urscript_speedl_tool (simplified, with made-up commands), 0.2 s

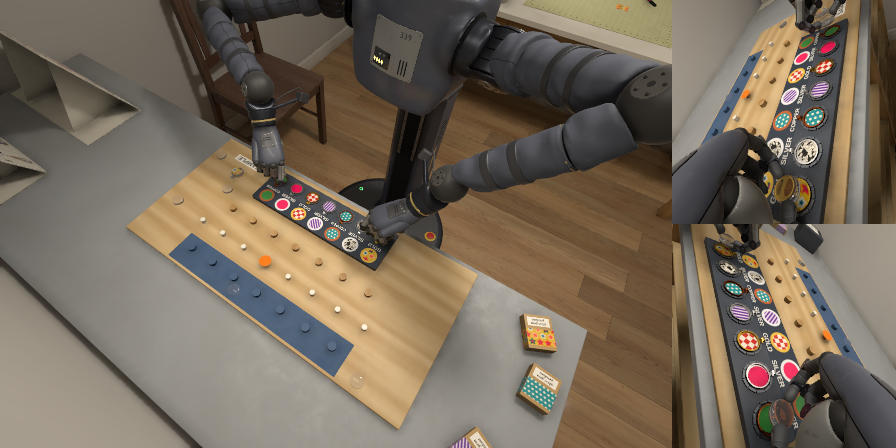R -145 719 617, 0 100 0, 19 0 -98, 14, tips 17 26 107, 18 65 108, 6 45 63, -10 43 56, -22 41 51. L 114 721 439, 0 100 0, 100 0 9, 14, tips 17 -26 107, 17 -65 108, 6 -45 63, -10 -43 56, -22 -42 51. Base. Camera 1582, 0 84 54, 100 -1 0

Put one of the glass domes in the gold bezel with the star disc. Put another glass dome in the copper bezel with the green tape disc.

right: speedl(in_tool([0.000, -0.005, 0.006, 0.02, 0.02, -0.03]), a=5)
right: rq_move(255)
right: set_thumb([0.000, 0.000, 0.000])
right: set_index([0.000, 0.000, 0.000])
right: set_middle([0.000, 0.000, 0.000])
right: set_ring([0.000, 0.000, 0.000])
right: set_little([0.000, 0.000, 0.000])
left: speedl(in_tool([0.002, 0.001, 0.009, 0.00, 0.00, 0.00]), a=5)
left: rq_move(255)
left: set_thumb([0.000, 0.000, 0.000])
left: set_index([0.000, 0.000, 0.000])
left: set_middle([0.000, 0.000, 0.000])
left: set_ring([0.000, 0.000, 0.000])
left: set_little([0.000, 0.000, 0.000])
set_base([0.000, 0.000, 0.00])
